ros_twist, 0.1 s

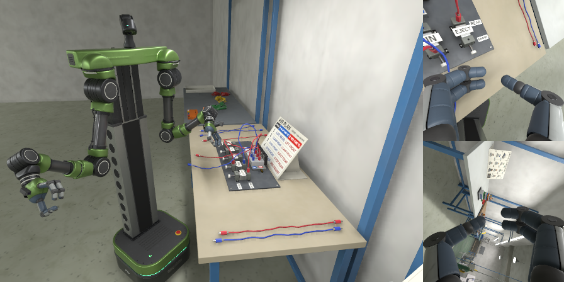R 403 -612 282, 97 18 -16, 8 42 91, 24, tips 0 -21 130, 12 20 130, -12 20 131. L 458 202 214, 56 -24 -79, 17 -90 39, 23, tips 0 21 129, 12 -20 131, -12 -20 131. Base. Camera 1221 -803 804, -57 72 -40, 78 62 0

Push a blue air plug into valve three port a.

right_twist: {linear: {x: 0.000, y: 0.000, z: 0.000}, angular: {x: 0.00, y: 0.00, z: 0.00}}
right_gripper: {position: 0.024}
right_thumb: {thumb_x: 0.000, thumb_y: 0.000, thumb_z: 0.000}
right_index: {index_x: 0.000, index_y: 0.000, index_z: 0.000}
right_middle: {middle_x: 0.000, middle_y: 0.000, middle_z: 0.000}
left_twist: {linear: {x: 0.163, y: -0.174, z: -0.036}, angular: {x: 0.06, y: 0.53, z: 0.20}}
left_gripper: {position: 0.024}
left_thumb: {thumb_x: 0.000, thumb_y: 0.000, thumb_z: 0.000}
left_index: {index_x: 0.000, index_y: 0.000, index_z: 0.000}
left_middle: {middle_x: 0.000, middle_y: 0.000, middle_z: 0.000}
cmd_vel: {linear: {x: 0.000, y: 0.000}, angular: {z: 0.00}}
